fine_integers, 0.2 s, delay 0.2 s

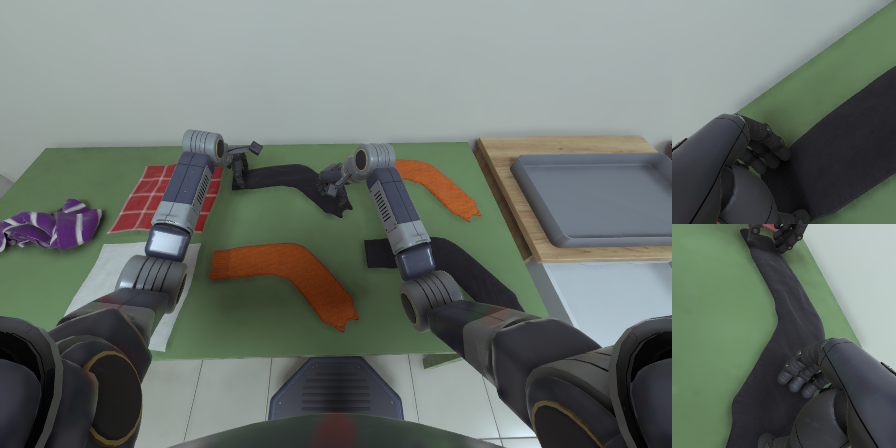R 592 11 824, 0 0 -100, 69 72 0, 52, tips 15 14 124, 21 81 125, 4 81 125, -12 81 122, -27 83 109. L 677 288 824, -1 0 -100, -99 -12 1, 52, tips 15 -13 124, 21 -81 125, 4 -80 125, -12 -81 122, -27 -83 109. Base. Head 0 56. Camera 106 1 1412, 56 0 -83, 0 -100 0
59174,1127,82437,-11762,-29107,15,5199,1492,1358,12411,2100,8061,12546,404,8052,12537,-1243,8115,12172,-2733,8307,10923,67732,28814,82428,23514,-20744,-68,5209,1455,-1345,12414,2099,-8064,12545,412,-8045,12534,-1240,-8118,12164,-2733,-8310,10922,0,0,0,-9,9780

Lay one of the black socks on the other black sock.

59000,1049,82486,-11769,-29106,10,5218,1457,1362,12414,2095,8035,12469,403,8046,12540,-1246,8096,12170,-2714,8329,10914,67731,28813,82438,23507,-20744,-76,5200,1468,-1311,12416,2094,-8038,12468,412,-8038,12538,-1245,-8118,12161,-2713,-8331,10913,-13,-20,0,-9,9780
